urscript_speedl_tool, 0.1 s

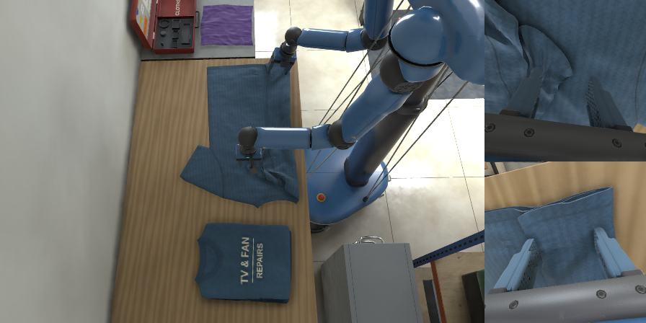R 115 1472 1078, -25 97 0, 97 25 1, 70. L -18 1442 609, 0 100 0, -100 0 -1, 56. Base. Camera 1499, -3 92 39, 100 3 0

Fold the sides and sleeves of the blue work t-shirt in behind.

speedl(in_tool([0.000, 0.000, 0.000, 0.00, 0.00, 0.00]), a=5) # right
rq_move(64) # right
speedl(in_tool([-0.004, 0.018, 0.011, 0.22, 0.00, 0.00]), a=5) # left
rq_move(112) # left
set_base([0.000, 0.000, 0.00])
